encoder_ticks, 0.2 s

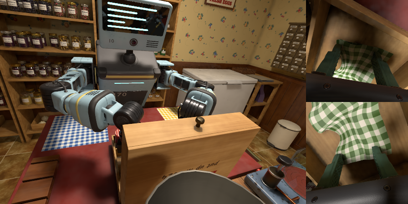R joints 127 15 -88 67 -86 89 -22, 628 -69 25, 3 11 -99, 96 -29 0, 53. L joints 125 20 -84 70 -87 91 -27, 626 102 27, 2 -12 -99, 97 23 -1, 55. Torso joints 310. Base. Camera 978 -168 468, -83 34 -45, 32 94 11
3494,2224,1052,2808,1075,3058,1802,53,3473,2281,1091,2846,1060,3081,1746,55,310,0,0,2048

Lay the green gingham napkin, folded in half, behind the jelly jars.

3488,2222,1049,2805,1072,3053,1800,53,3468,2281,1089,2846,1057,3076,1745,55,310,0,0,2048
